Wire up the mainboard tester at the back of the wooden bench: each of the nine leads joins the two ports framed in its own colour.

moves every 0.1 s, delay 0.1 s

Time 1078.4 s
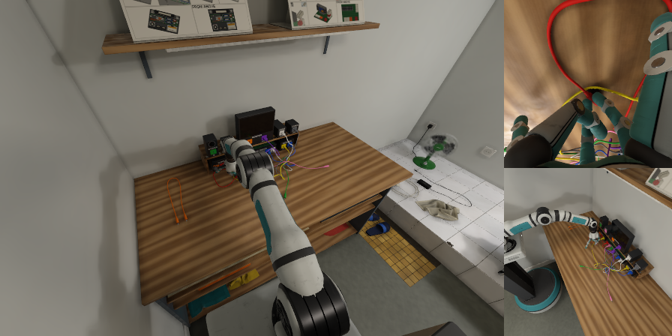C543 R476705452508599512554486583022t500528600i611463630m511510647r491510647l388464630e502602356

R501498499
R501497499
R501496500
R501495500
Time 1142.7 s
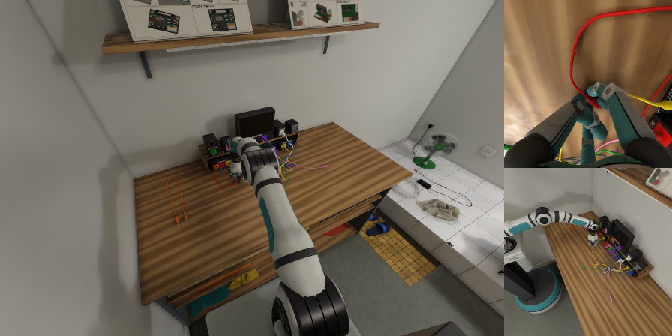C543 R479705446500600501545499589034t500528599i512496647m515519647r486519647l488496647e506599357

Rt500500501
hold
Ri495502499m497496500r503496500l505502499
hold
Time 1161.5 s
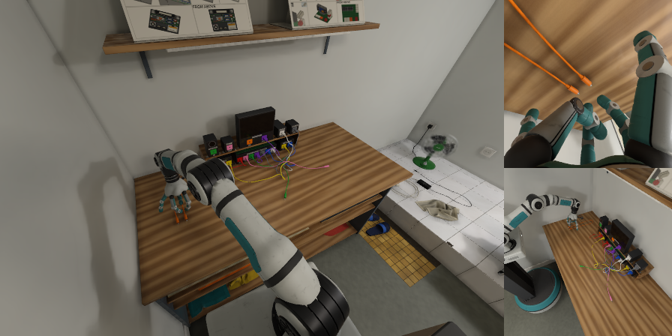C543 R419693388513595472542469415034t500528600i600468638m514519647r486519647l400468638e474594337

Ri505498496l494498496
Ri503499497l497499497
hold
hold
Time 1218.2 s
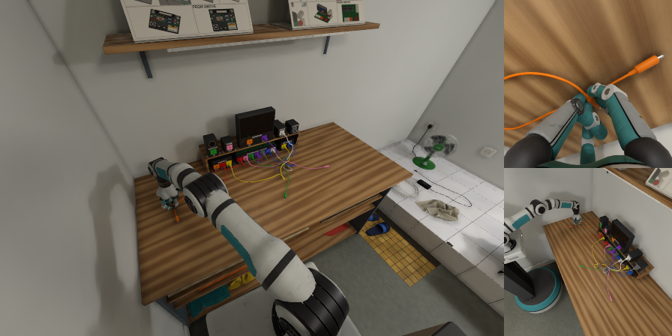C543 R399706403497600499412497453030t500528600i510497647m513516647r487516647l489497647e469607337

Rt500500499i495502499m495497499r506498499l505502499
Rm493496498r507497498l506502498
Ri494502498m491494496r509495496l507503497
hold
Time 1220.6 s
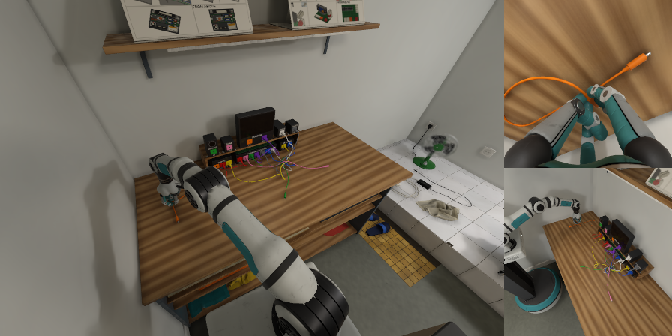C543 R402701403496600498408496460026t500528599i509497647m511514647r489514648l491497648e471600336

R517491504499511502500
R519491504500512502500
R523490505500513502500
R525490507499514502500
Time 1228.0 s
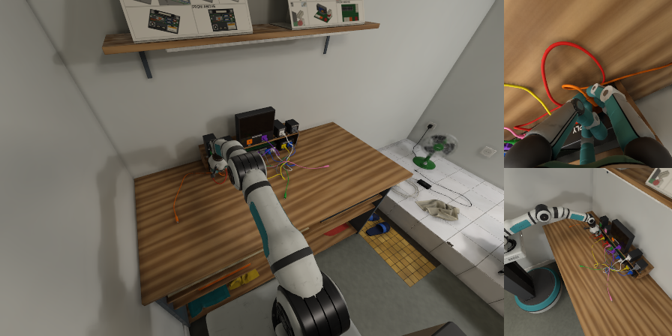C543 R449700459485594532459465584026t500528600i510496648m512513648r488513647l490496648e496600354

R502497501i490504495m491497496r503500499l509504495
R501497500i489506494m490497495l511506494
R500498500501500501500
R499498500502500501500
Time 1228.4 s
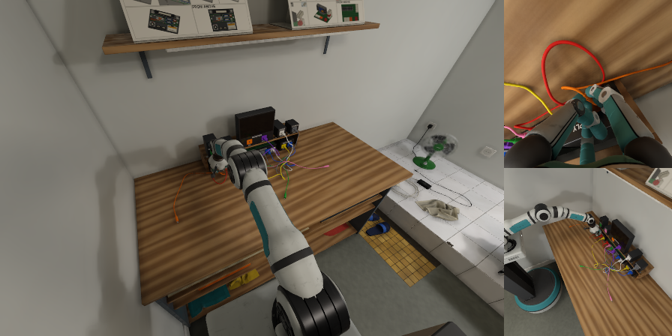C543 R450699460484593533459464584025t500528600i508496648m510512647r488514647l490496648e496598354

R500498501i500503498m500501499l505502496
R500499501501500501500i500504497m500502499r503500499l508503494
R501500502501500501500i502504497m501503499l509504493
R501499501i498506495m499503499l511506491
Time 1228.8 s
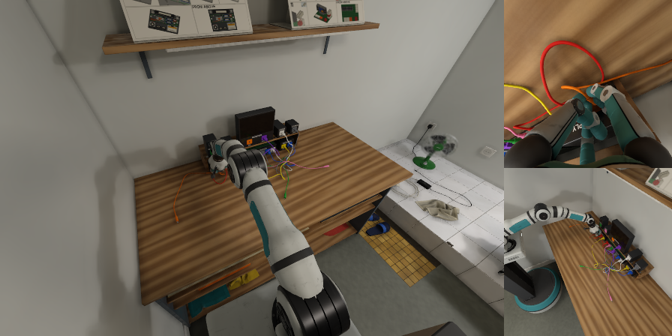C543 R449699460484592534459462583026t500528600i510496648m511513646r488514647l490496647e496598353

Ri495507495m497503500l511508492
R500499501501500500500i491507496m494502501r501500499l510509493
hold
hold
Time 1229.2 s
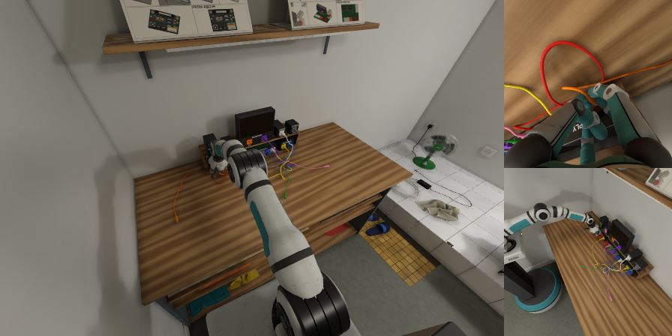C543 R449700460483592535459461583027t500528600i511498647m512515647r489514646l493498645e496597353

Ri495499500m497498500l499500502
R501499502i492498499m495496499
Ri490498497m494495498l501500502
R502499500i489501495m493496497l504502499
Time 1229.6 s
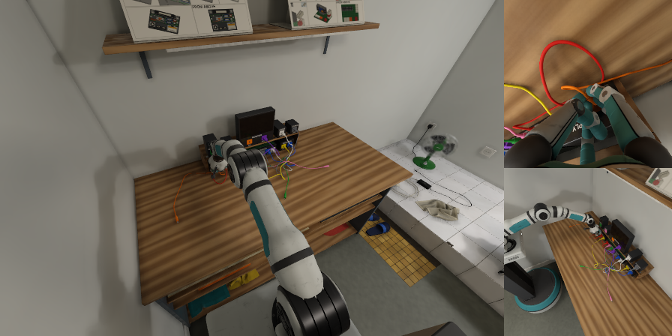C543 R449700460483592535459461583026t500528600i509495649m510512647r489514646l489496649e496597353

R503499500i490504493m493498497l508504496
Ri492506493m494500497l512506493
R502500500501500501500
R501499501
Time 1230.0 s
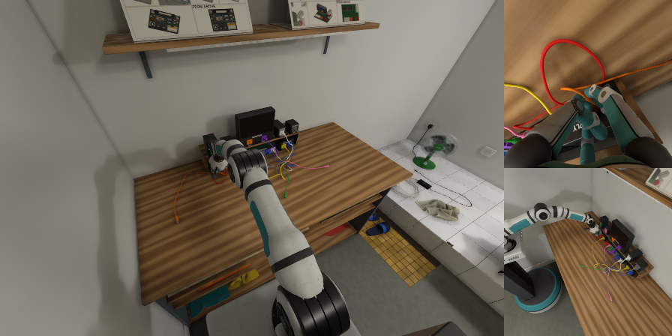C543 R450700460483592536459461582025t500528600i507495647m509512646r488514646l489496649e497597353

R500499502i501503500m500502501
R499499503i501504500m500503501
R499499502501500501500i501506499m499504501
Ri498509497m497505501l509506494
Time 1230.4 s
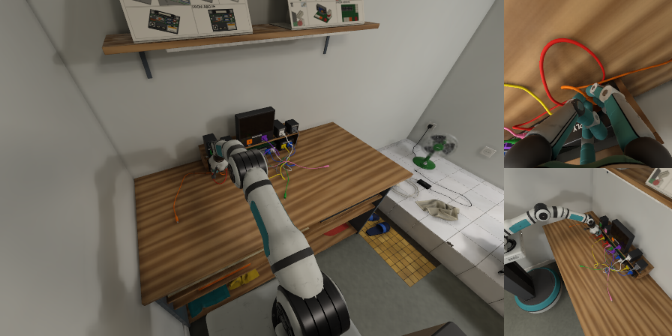C543 R449700460483592536459460582025t500528600i510495648m511512647r489514646l491495649e497597354

R500498502i495510496m495505501l508507495
Ri492511494m493505500r501500499
hold
hold
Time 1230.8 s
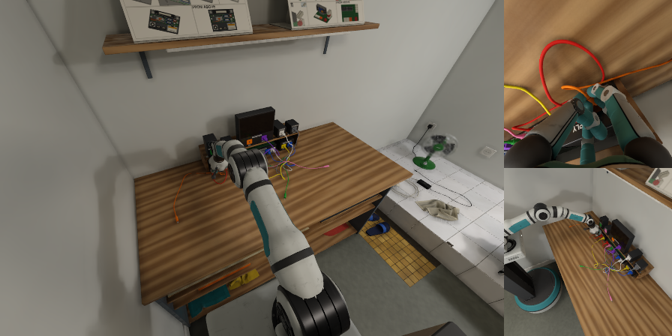C543 R449700460482592536459460582027t500528600i510497648m511514647r489514645l491496648e497597354

hold
R500497504
R499497505
R499497505
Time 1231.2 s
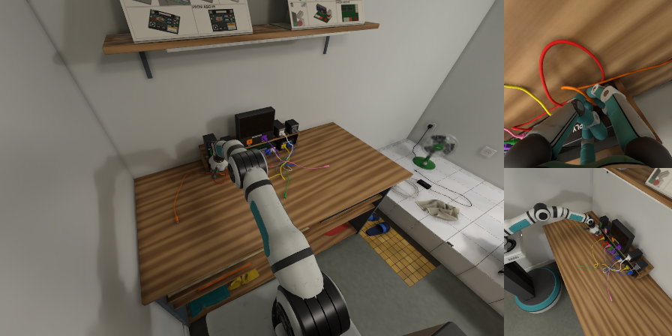C543 R449700460482592536459460582027t500528600i510497647m511515647r489514645l491497648e497597354

R499497505
R499497505
hold
hold
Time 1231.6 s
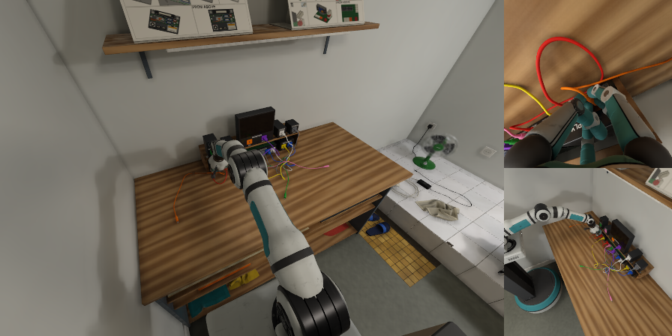C543 R449700461482592536459460582027t500528600i510498647m510515647r489515645l491497648e496598354

hold
R501498501
R502498499
R503498498
R503498497
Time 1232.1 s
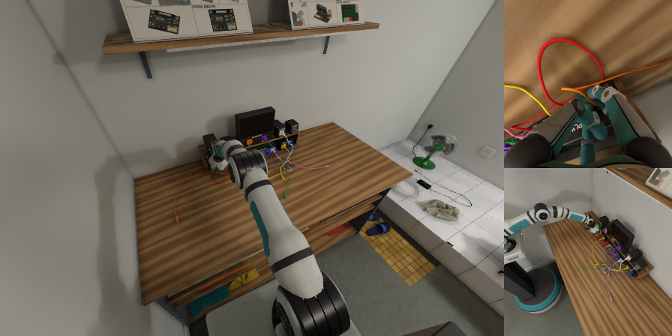C543 R449700460482591536459460582028t500528600i510500647m510516648r489515645l491498648e497597354

R503498498
hold
hold
Ri511496501m510505498r494508499l489496501
Rm513505499r493509499
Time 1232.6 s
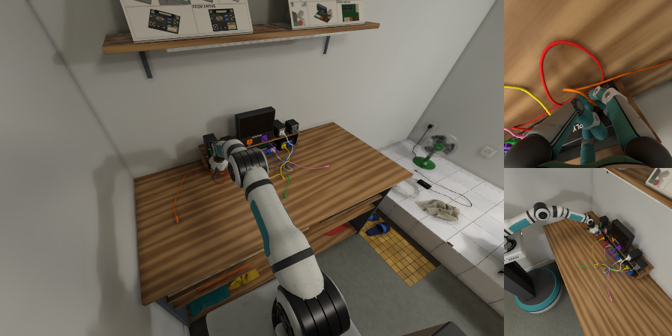C543 R450700460482591537459459582030t500528600i510503647m510519648r489515646l491500648e497596353

Ri511496501m514504499r493509499l489496501
Ri511494500m503501499r498503501l491496500
R501499499i504497500m495498499r501501503l497498500
Ri501498500m492498500r505497503l499499500
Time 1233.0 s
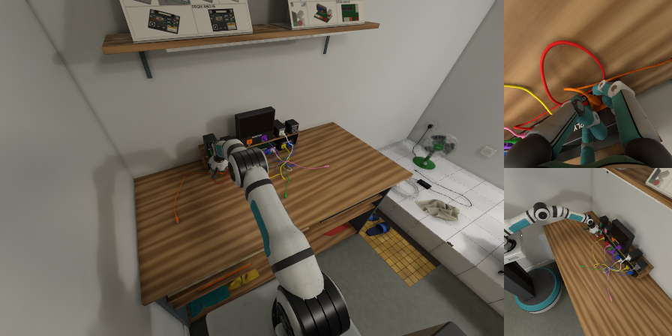C543 R450699460482591537460459582042t500528600i521498647m523522647r483521644l480497648e497596353

Rm494498500r507495502l501500500
Rr505496501
Ri499499500r500499500l500499499
Ri499498500r498501499l500498499
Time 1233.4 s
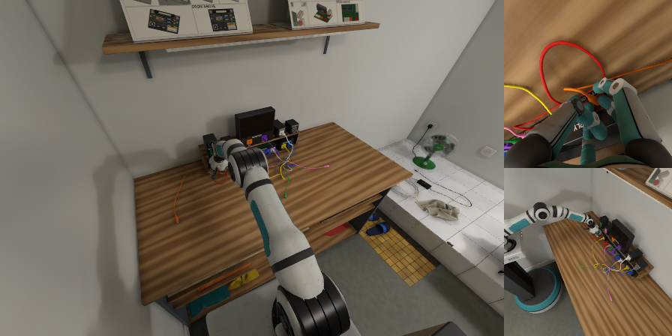C543 R450699460482591537460459582034t500528600i522496647m515520647r489518647l479496648e497595353

Ri499497500r497502499l499498499
hold
hold
R502494498l499499500
R503489496
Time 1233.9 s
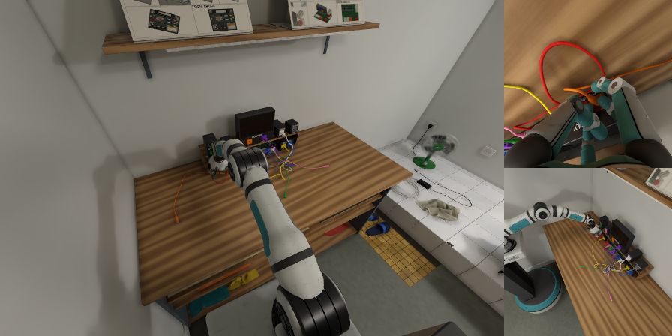C543 R450699460482591537460459582035t500528600i521493647m515520646r486520646l479494647e497596353

R504482493
R506478490
R507473487
R507472483
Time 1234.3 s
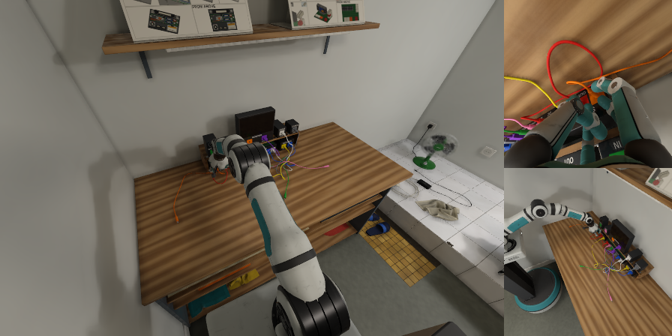C543 R451693457482591537460459582036t500528600i521493647m515520646r486520646l479494647e498588350

R502477477498501500500
R494485470496502500500
R484493459494502499500
R476497451494501498500
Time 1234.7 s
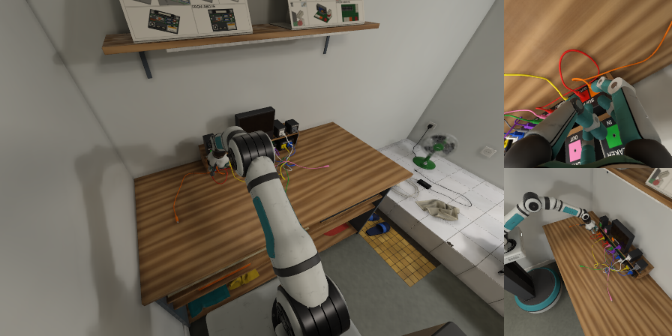C543 R451684448482592535461461583036t500528600i521493647m515520646r486520646l479494647e499576344

R472500448494500498500
R471502448493499498500
R471504449494499498500
R471506450494498498500
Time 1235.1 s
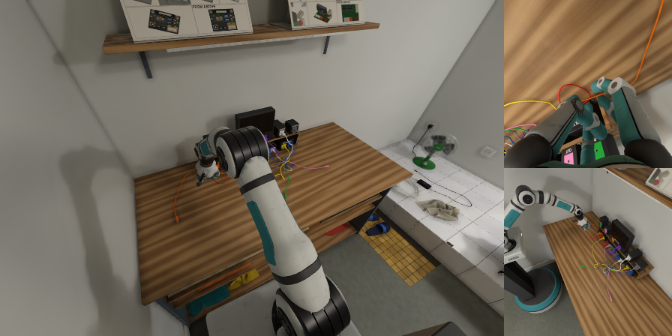C543 R440684426485595527460470587036t500528600i521493647m515520646r486520646l479494647e494568336

R470507449495498498500
R470508450495497498500
R469509451496497498500
R470511451496497497500
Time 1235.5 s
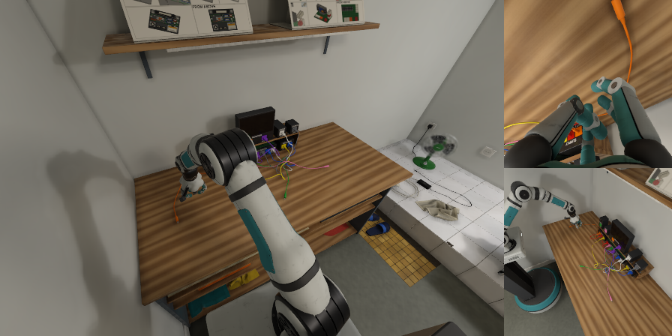C543 R427687404488597519457477587036t500528600i521493647m515520646r486520646l479494647e487566328

R470513451496498497500
R472515454496499497500
R479516465497500498500
R487515478498500498500
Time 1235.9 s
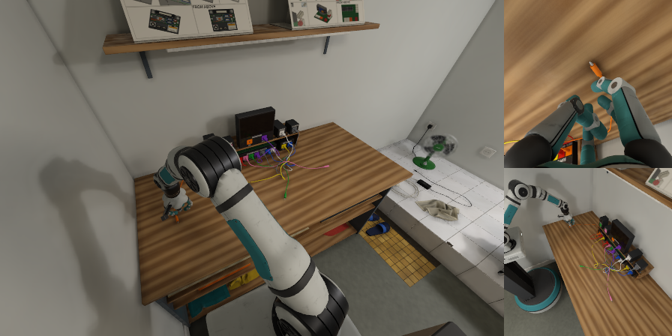C543 R414694383492599514453484587036t500528600i521493647m515520646r486520646l479494647e479568322

R495509490
R499502497
hold
hold
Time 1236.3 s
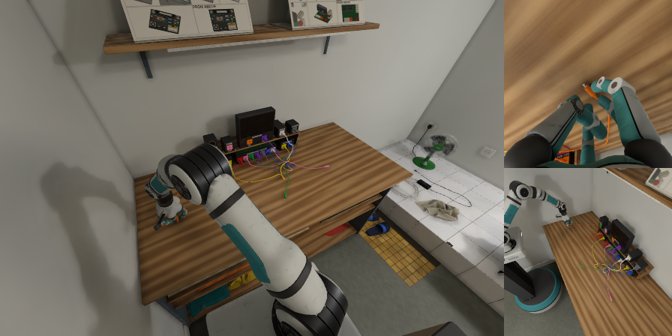C543 R411699377494599512453487587036t500528600i521493647m515520646r486520646l479494647e476571321

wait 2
R501499500
hold
R501499500
hold
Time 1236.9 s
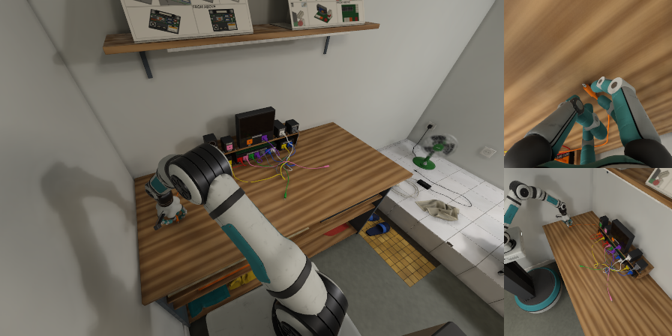C543 R411699377494599512453487587036t500528600i521493647m515520646r486520646l479494647e475571321

hold
R502501500500501500500
R502505501499502501500
R503509502
R503511502
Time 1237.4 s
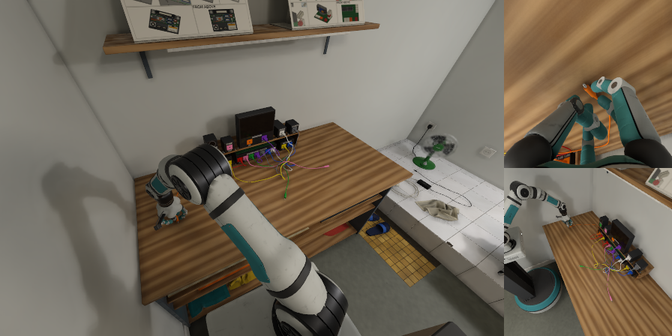C543 R411700378494599512454487588036t500528600i521493647m515520646r486520646l479494647e475572321

R502510500
R501508499
R501505499
R502503500
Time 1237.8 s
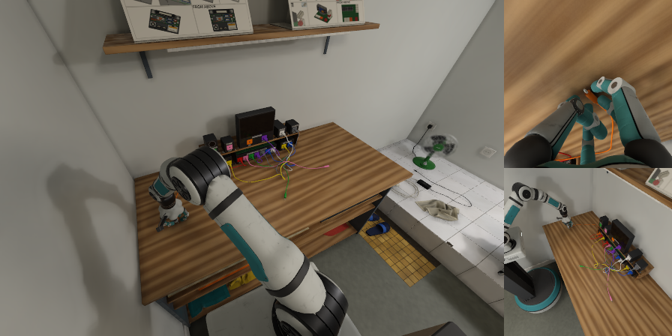C543 R411705378494599511455487588036t500528600i521493647m515520646r486520646l479494647e474574323

hold
hold
R501499499
hold
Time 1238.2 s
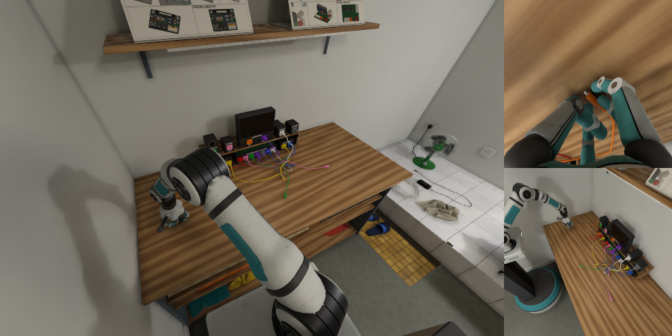C543 R411706378494599511454487588036t500528600i521493647m515520646r486520646l479494647e474575323

hold
hold
Ri495501500m497496500r503496500l505501500
hold
Ri495502500m497496500r503496500l505501500
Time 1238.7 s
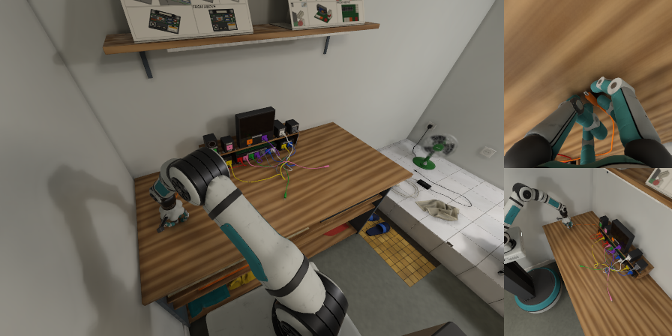C543 R411706378494599511454487588033t500528600i519494647m514519647r487518646l480494647e474575323

Ri495502499m497496500r503496500l505502499
Rm497496500r503496500
Rm497496500r503496500l503501500
Rm497496500r503496500
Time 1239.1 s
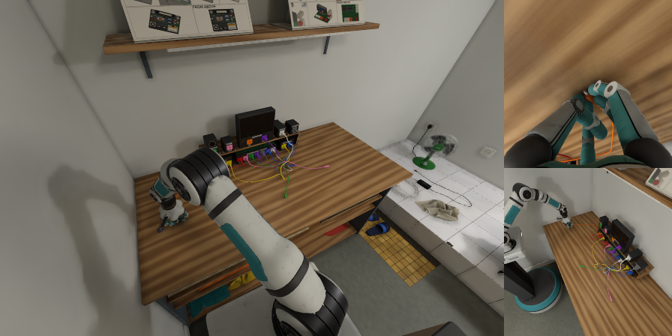C543 R411706378494599511454487588027t500528600i514495646m511515647r489514647l486496646e474575323

Rm497496500r503496500
Rt500500499m496497499r504496499
Rm494496498r506496498
Rm492497497r507497497
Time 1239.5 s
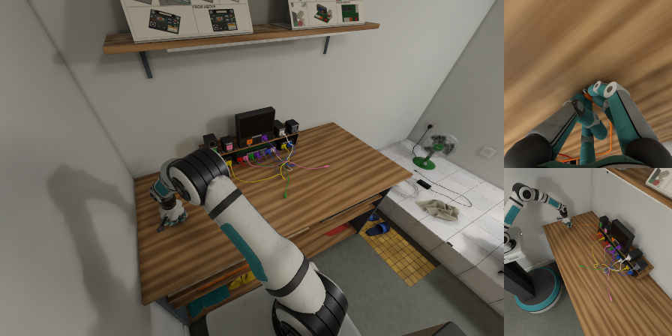C543 R411706378493599511454487588023t500528600i513496646m510511648r490511648l487496647e474575323

Rm491497496r508499497
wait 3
R501498500
hold
R501497500
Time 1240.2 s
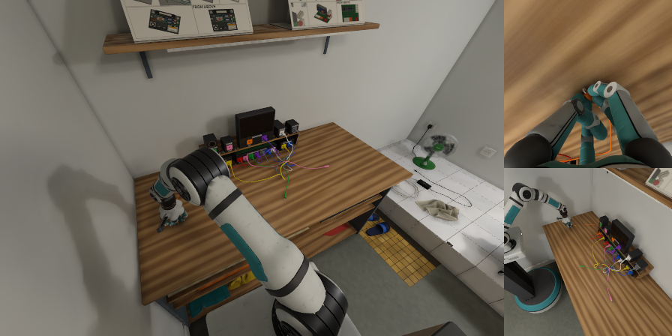C543 R411706378494599511454487588022t500528599i513496646m510511647r490510647l487495647e474575323

R501496499
R501495499
R501494500
R501494500
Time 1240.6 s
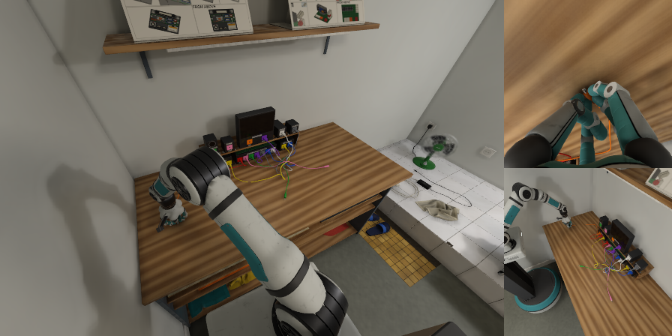C543 R411705378494599511454487588022t500528599i513496646m510511647r490510647l487495647e474574323

R501494500
R501494499
R501494499
R501494499
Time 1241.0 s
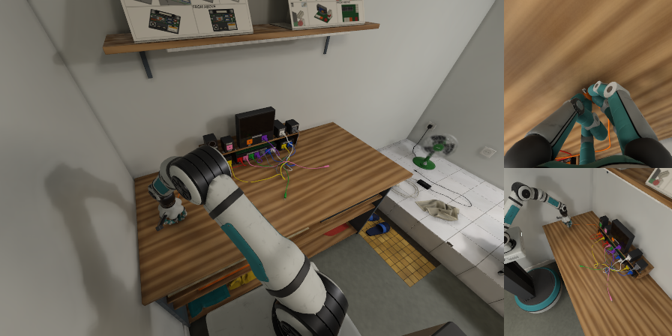C543 R411703378494599511454487588022t500528599i513496646m510511647r490510647l487495647e475573322

hold
hold
hold
R503499498501496500500
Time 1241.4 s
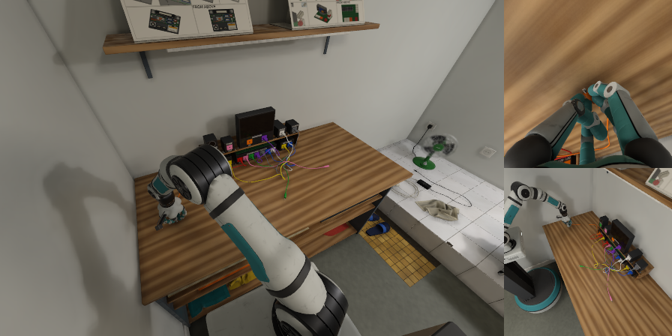C543 R411702378494599511454487588022t500528599i513496646m510511647r490510647l487495647e475572322

R506498496501492499500
R507498494500490500500
R507498494500489500500
R508498494500488500500
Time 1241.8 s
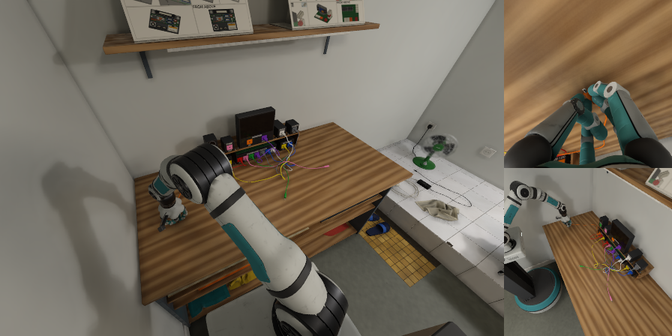C543 R413701377493599511446487583022t500528599i513496646m510511647r490510647l487495647e476571321

R509498494500486500500
R510498494500485500500
R511498494500485500500
R511498495500484500500
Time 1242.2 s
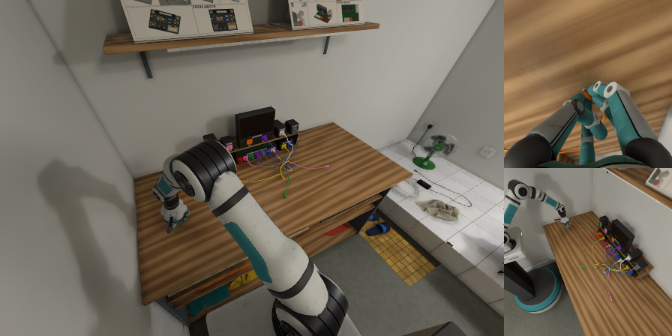C543 R416701374491599510430487571022t500528599i513496646m510511647r490510647l487495647e478568321

R512498495500483500500
R513498496500483500500
R513498497500483500500
R513498498500482500500
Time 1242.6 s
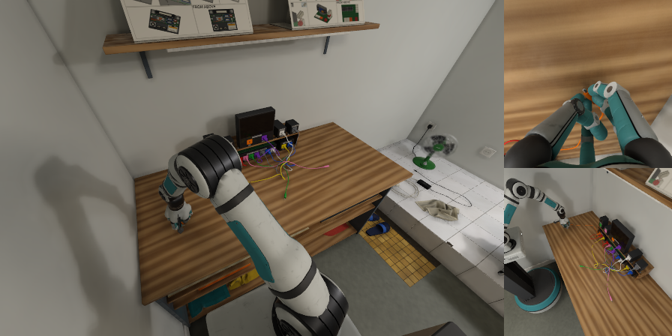C543 R420701372489599508417487554022t500528599i513496646m510511647r490510647l487495647e481565320

R514498499500482500500
R515499499499482500500
R514499501500482500500
R514499502500482500500
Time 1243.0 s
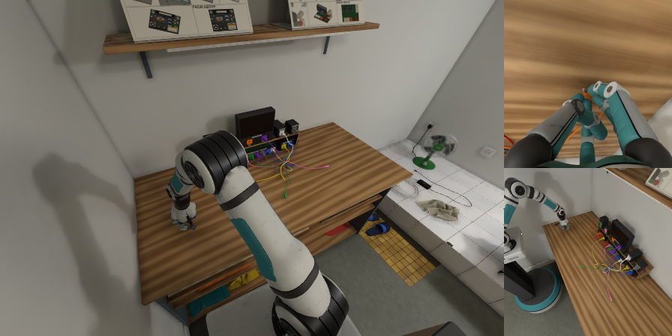C543 R426700372487599504405487527022t500528599i513496646m510511647r490510647l487495647e484563321

R514498502500482500500
R514498503500482500500
R514499504500483500500
R514499505500484500500
